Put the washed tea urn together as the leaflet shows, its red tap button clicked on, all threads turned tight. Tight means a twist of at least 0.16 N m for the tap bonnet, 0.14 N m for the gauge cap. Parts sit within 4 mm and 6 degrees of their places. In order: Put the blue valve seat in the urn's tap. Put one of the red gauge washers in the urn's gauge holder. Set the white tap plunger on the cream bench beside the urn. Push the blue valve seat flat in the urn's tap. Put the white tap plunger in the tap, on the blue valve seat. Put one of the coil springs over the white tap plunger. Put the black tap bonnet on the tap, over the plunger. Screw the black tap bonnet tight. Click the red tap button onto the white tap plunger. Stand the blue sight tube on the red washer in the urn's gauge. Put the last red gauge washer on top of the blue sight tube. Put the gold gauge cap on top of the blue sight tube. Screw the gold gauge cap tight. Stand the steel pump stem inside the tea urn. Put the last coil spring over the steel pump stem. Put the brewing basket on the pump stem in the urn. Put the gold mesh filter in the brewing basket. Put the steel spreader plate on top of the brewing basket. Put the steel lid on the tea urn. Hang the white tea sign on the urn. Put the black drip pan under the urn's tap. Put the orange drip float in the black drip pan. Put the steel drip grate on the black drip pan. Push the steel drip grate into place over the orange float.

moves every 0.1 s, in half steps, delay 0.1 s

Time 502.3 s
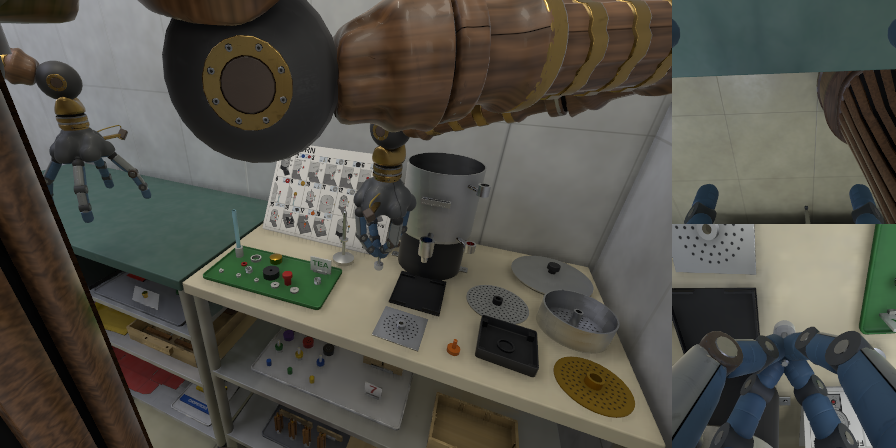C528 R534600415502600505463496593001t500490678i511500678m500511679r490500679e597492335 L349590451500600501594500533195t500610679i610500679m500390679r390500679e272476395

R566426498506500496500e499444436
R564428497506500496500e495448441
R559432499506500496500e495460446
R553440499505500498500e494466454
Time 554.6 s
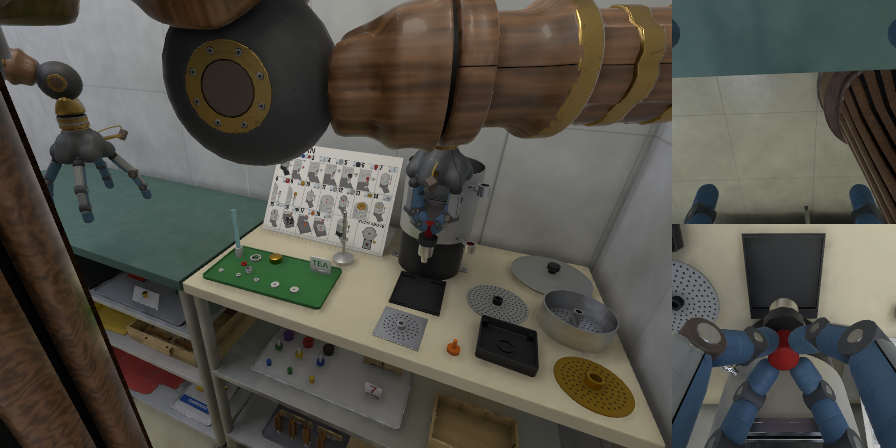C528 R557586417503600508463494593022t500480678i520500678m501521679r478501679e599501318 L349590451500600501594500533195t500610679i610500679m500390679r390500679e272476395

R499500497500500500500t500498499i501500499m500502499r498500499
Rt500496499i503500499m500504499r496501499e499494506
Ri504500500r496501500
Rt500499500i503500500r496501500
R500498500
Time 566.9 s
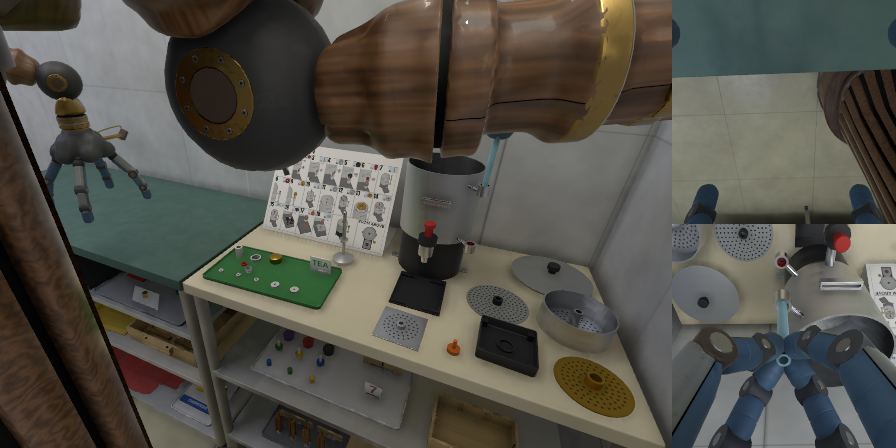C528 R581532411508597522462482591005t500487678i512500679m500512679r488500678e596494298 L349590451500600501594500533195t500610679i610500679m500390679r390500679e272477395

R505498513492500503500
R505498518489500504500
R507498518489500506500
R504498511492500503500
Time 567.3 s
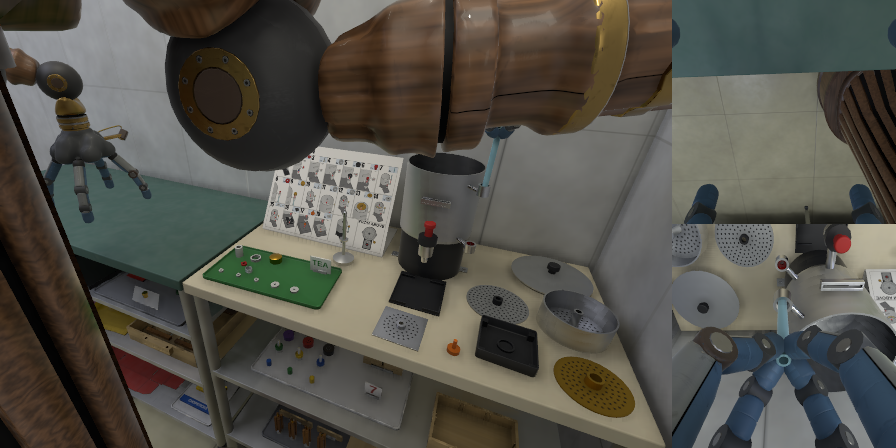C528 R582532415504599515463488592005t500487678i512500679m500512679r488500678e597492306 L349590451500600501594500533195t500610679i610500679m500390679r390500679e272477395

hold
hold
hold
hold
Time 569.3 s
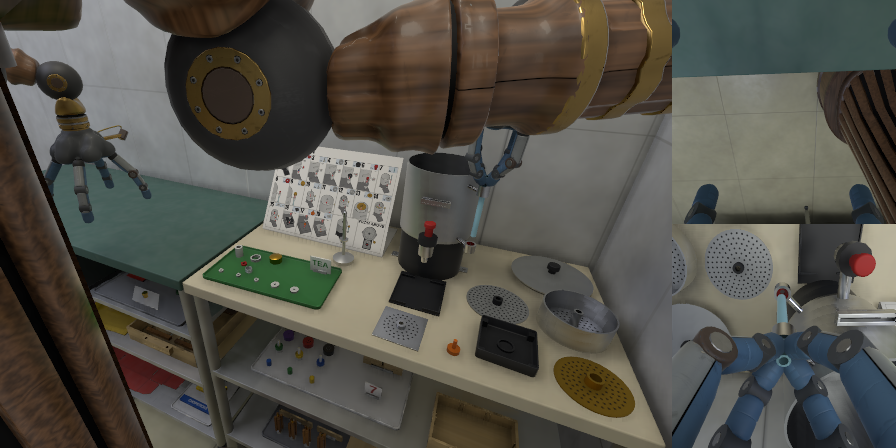C528 R584560420499600501463499593005t500488678i512500678m499512679r487500678e598496316 L349590451500600501594500533195t500610679i610500679m500390679r390500679e272477395

Rt500505497i493501496m499493496r507499496
Rt500499500i501500500m500501500r499500500
Rt500499500i501500500m500501500r499500500
Rt500498500i502500500m500501500r499500500
Rt500498499i502500499m500502499r498500499
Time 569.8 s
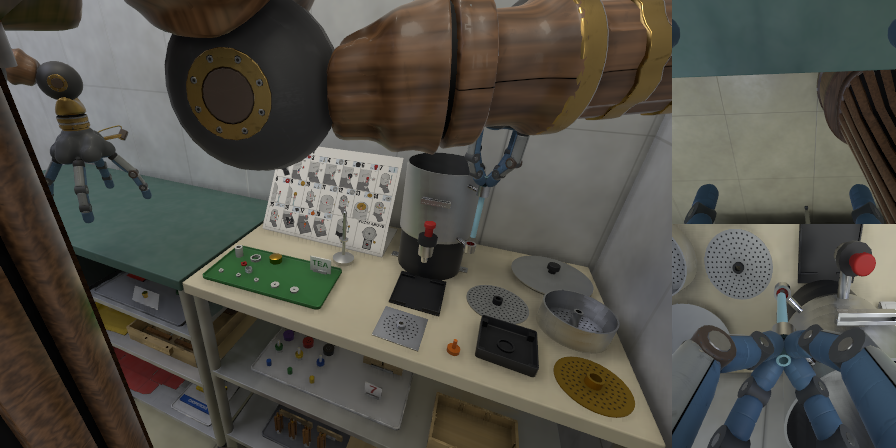C528 R584560420499600501463499593009t500486679i514500679m499514680r485500679e598496316 L349590451500600501594500533195t500610679i610500679m500390679r390500679e272477395

Rt500495499i506500499m500506499r495500499
Rt500495500i505500500r495500500
hold
hold
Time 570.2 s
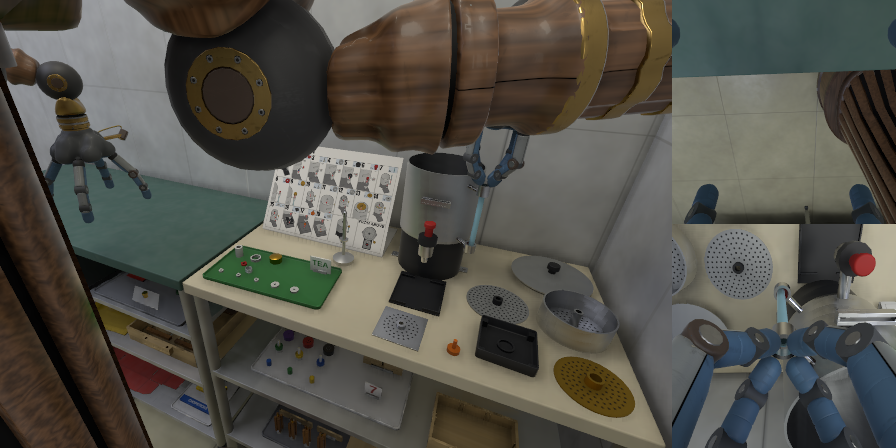C528 R584560420499600501463499593019t500480678i519500678m499519678r481500678e598496316 L349590451500600501594500533195t500610679i610500679m500390679r390500679e272477395

Rm501501500
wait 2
R499476497
R497454497
R482458497500498500500
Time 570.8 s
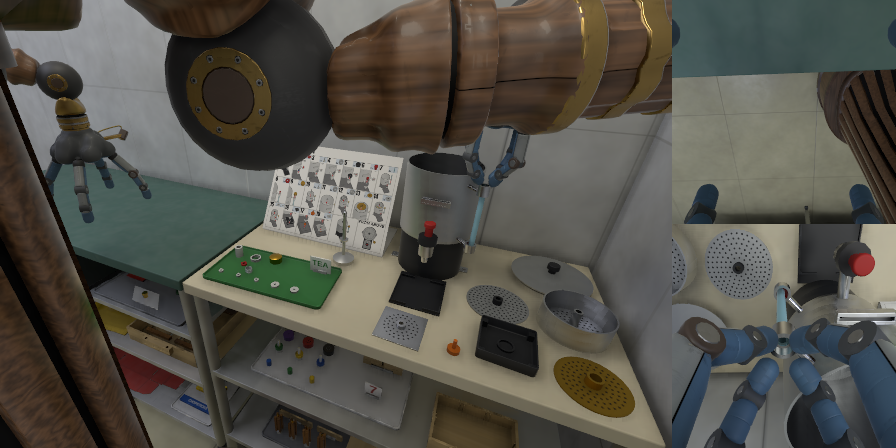C528 R584556420499600501463499593021t500480679i519500679m500520679r480500679e598494316 L349590451500600501594500533195t500610679i610500679m500390679r390500679e272477395

R464478498500494500500e498484510
R442506499501492498500e500496511
R421530496503490499500e501514518
R408542497503486499500e502520520
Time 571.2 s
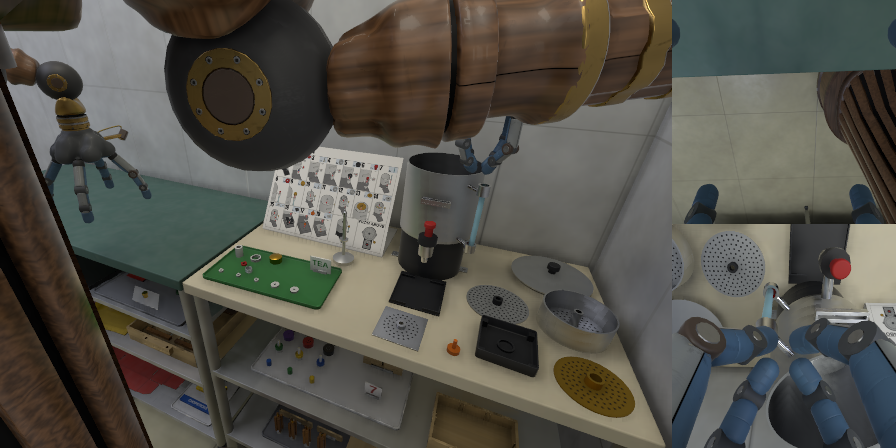C528 R574554420500600501459499591021t500480679i519500679m500520678r480500679e598494318 L349590451500600501594500533195t500610679i610500679m500390679r390500679e272477395

R404544500501484498500e502520536
R403546504500484500500e501520544
R401546507502484501500
R403546508500484500500
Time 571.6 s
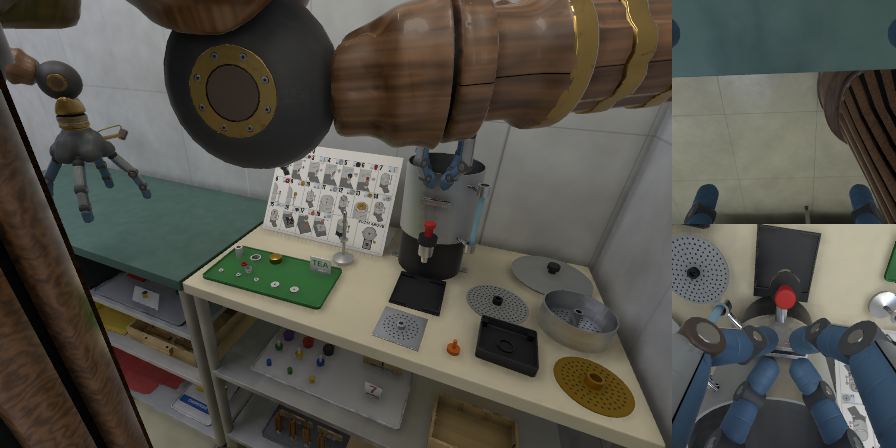C528 R553565421501600502448499586021t500480679i519500679m500520679r480500679e598498327 L349591451500600501594500533195t500610679i610500679m500390679r390500679e272477395

R406546512500484500500
R407550514500484500500e489524576
R406550516499484502500e485522581
R408548517499482502500
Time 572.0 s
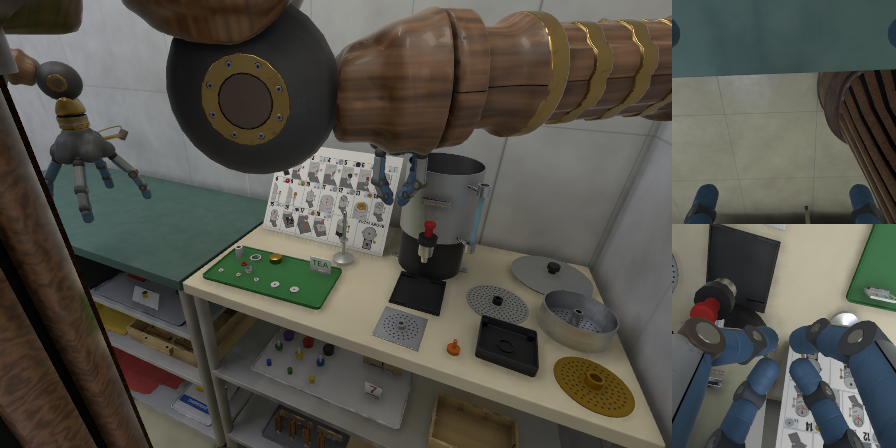C528 R532576424502600502438499579021t500480679i519500679m500520679r480500679e596503344 L349590451500600501594500533195t500610679i610500679m500390679r390500679e272477395

R408550517501482503500
R408550517502484501500
R408550517500484500500e467532586
R408550517499482502500e461530586
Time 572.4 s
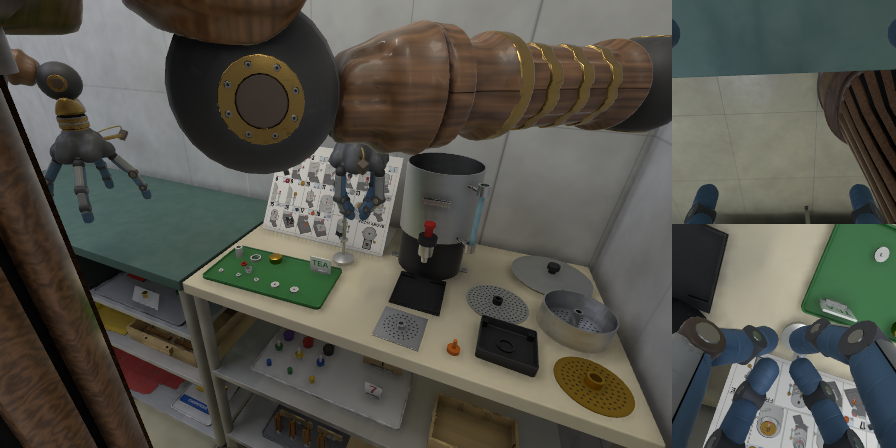C528 R511587429501600502428500570021t500480679i519500679m500520679r480500679e589511363 L349590451500600501594500533195t500610679i610500679m500390679r390500679e272476395

R410550518499482502500e456536583
R409550515500484500500e448538584
R409550515502484501500e444538580
R408550517502484501500e441536577
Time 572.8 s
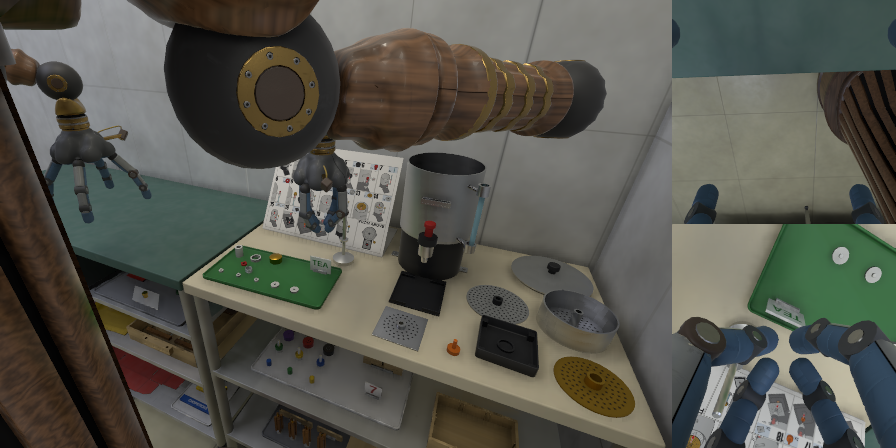C528 R490599433501600501420500560021t500480679i519500679m500520679r480500679e578518382 L349590451500600501594500533195t500610679i610500679m500390679r390500679e272476395

R410550518502482501500e436538573
R410550516501482503500e432540567
R410550516499484502500e428536565
R410550516500484500500e423536563
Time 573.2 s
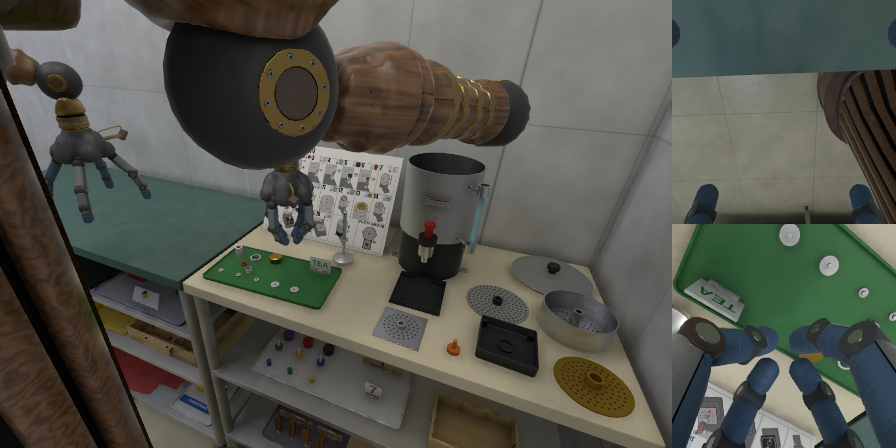C528 R470611438500600500412500548021t500480679i519500679m500520679r480500679e562526399 L349590451500600501594500533195t500610679i610500679m500390679r390500679e272476395

R409548515502484501500e422538556
R409548515501484503500e420536550
R415546516501484503500e422530545
R432538512502486501500
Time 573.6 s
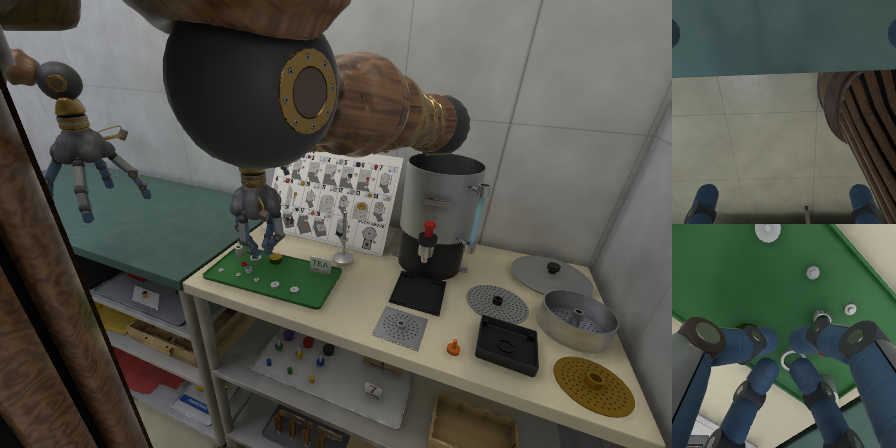C528 R449622442500600499407501537021t500480679i519500679m500520679r480500679e544534411 L349590451500600501594500533195t500610679i610500679m500390679r390500679e272476395

R453526508502490501500
R477512503
hold
hold
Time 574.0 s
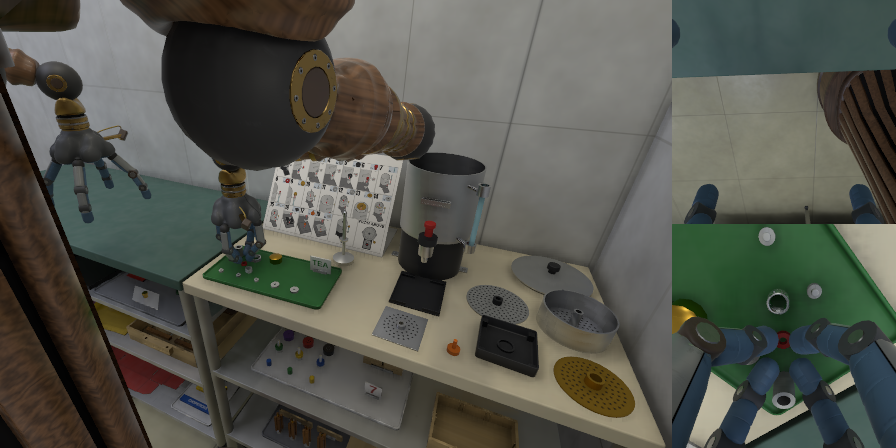C528 R440627444501600500405501531021t500480679i519500679m500520679r480500679e538536413 L349590451500600501594500533195t500610679i610500679m500390679r390500679e272476395

hold
hold
hold
hold
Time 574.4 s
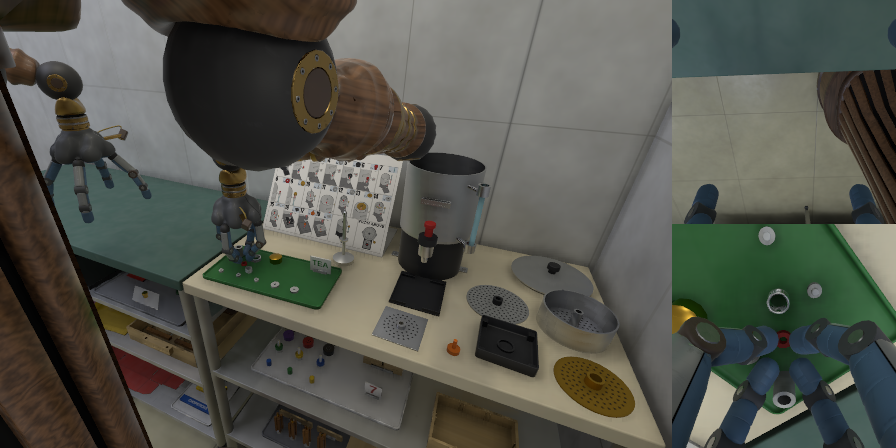C528 R440627444500600500405500532021t500480679i519500679m500520679r480500679e538536413 L349590451500600501594500533195t500610679i610500679m500390679r390500679e272476395

R503498499
hold
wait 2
Rt500496502i507500503m500504502r493500503
Rt500474508i537500510m500526508r462500510
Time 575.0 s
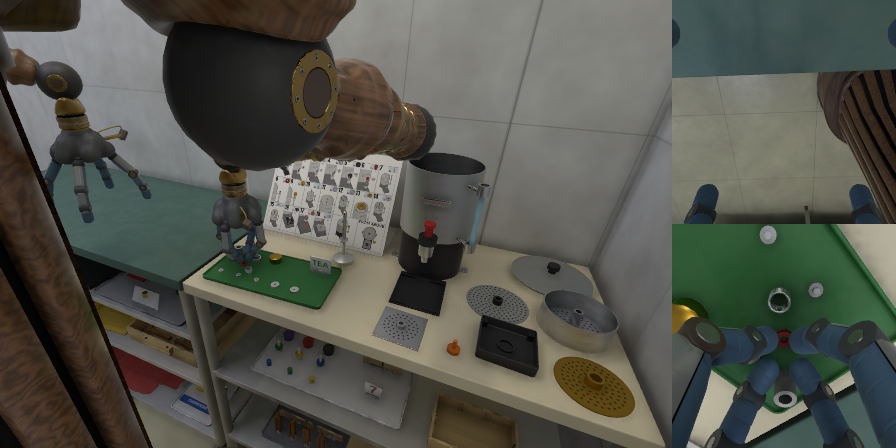C528 R440627444500600500405500532021t500480679i520500679m500520679r480500679e538536413 L349590451500600501594500533195t500610679i610500679m500390679r390500679e272476395

Rt500443508i578500505m500558508r420500504
Rt500427501i606500484m500577500r391500481
Rt500436493i583500478m500567493r411500472
Rt500461491i556500472
